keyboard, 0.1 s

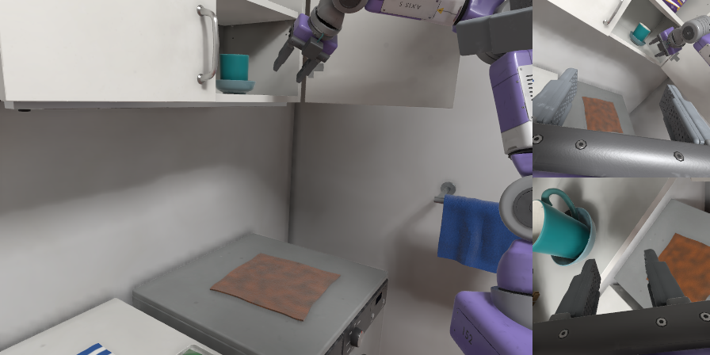R 52 -57 903, -45 64 62, 89 38 25, 51. L 213 -76 368, -58 7 81, 72 -42 55, 94. Camera 529, 1 22 98, 100 -3 0

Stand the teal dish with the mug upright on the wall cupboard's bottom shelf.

R> d1 z29
